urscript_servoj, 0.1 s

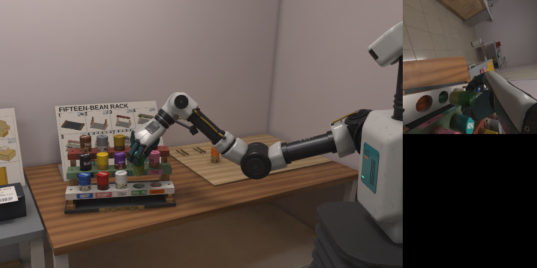R joints 65 13 70 30 -89 -65, 708 -307 167, 39 -26 -88, 55 84 0, 32, tips 15 22 124, 24 69 125, 6 69 126, -10 43 56, -22 42 51. Torso joints 290. Base. Camera 542 892 612, -3 -96 -28, -100 2 4
servoj([1.1313, 0.2356, 1.2133, 0.5255, -1.5594, -1.1337])
rq_move(170)
set_thumb([0.015, 0.022, 0.124])
set_index([0.024, 0.069, 0.125])
set_middle([0.006, 0.069, 0.126])
set_ring([-0.010, 0.043, 0.056])
set_little([-0.022, 0.042, 0.051])
set_torso([0.290])
set_base([0.000, 0.000, 0.0000])

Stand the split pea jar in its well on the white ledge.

servoj([1.0782, 0.2368, 1.2182, 0.5318, -1.5128, -1.1473])
rq_move(210)
set_thumb([0.015, 0.039, 0.120])
set_index([0.023, 0.062, 0.123])
set_middle([0.006, 0.061, 0.123])
set_little([-0.021, 0.042, 0.051])
set_base([0.000, 0.000, -0.0001])
